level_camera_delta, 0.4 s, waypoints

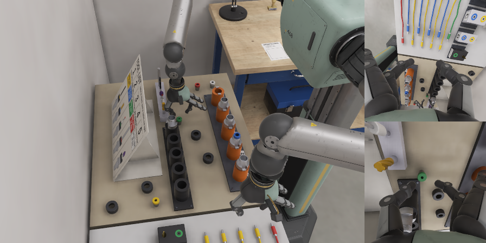R -1 1016 969, 8 100 2, 97 -8 24, 40, tips 0 -29 145, 23 101 130, 0 28 146, -23 101 130. L 193 817 423, 1 100 1, -97 1 -24, 46, tips 0 33 145, 23 -102 129, 0 -31 146, -23 -102 129. Base. Camera 1951, 1 74 67, 100 -1 0

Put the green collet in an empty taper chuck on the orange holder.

R499501502500500500501t500500500i500501499m500501500r500502499 L500500500500500500499t500500500i500500500m500500500r500500500 B500500500
